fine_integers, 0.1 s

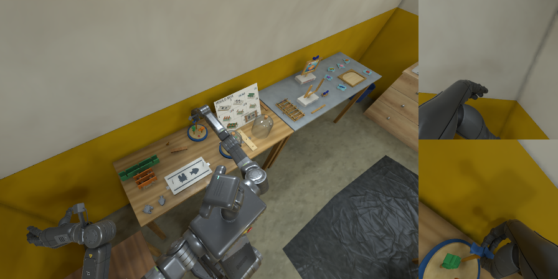R 686 -410 944, 0 -6 -100, 99 -15 1, 10, tips 14 33 124, 24 58 125, 6 58 125, -10 43 56, -22 42 51. L 385 493 1385, 86 10 -50, -3 -97 -25, 96, tips 15 12 123, 21 -106 124, 4 -106 125, -13 -107 122, -28 -104 102. Base. Camera -91 214 2139, 40 -40 -83, -68 -74 3
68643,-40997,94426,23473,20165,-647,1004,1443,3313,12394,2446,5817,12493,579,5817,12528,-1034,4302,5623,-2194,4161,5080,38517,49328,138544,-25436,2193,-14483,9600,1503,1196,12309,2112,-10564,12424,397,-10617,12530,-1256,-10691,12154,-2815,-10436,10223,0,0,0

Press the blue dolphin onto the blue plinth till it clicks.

68496,-40977,94456,23515,20221,-723,0,1662,5751,11434,2205,4648,12029,526,4634,11961,-1068,4250,5588,-2156,4160,5073,38711,49228,138535,-25445,2194,-14471,9600,1502,1195,12310,2112,-10562,12425,397,-10616,12531,-1257,-10692,12153,-2816,-10435,10223,3,-3,1
